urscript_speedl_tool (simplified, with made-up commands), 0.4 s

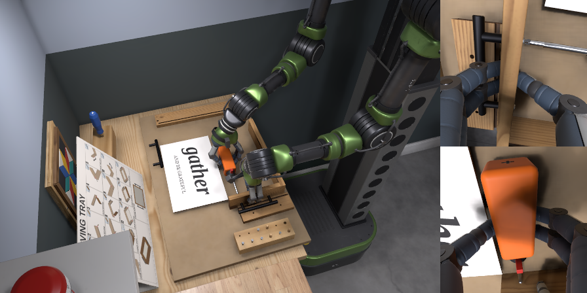R -3 1045 804, 5 99 -13, 97 -2 26, 35, tips 0 -25 145, 12 27 146, -12 27 146. L 77 1041 659, 2 100 -9, -30 9 95, 9, tips 0 9 144, 12 -17 145, -12 -17 146. Base. Camera 1951, -2 77 64, 100 3 0

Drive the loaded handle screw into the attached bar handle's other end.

right: speedl(in_tool([0.000, 0.000, 0.000, 0.00, 0.00, 0.00]), a=5)
right: rq_move(215)
right: set_thumb([0.000, 0.000, 0.000])
right: set_index([0.000, 0.000, 0.000])
right: set_middle([0.000, 0.000, 0.000])
left: speedl(in_tool([0.000, 0.000, 0.000, 0.00, 0.00, 0.00]), a=5)
left: rq_move(255)
left: set_thumb([0.000, 0.000, 0.000])
left: set_index([0.000, 0.000, 0.000])
left: set_middle([0.000, 0.000, 0.000])
set_base([0.000, 0.000, 0.000])
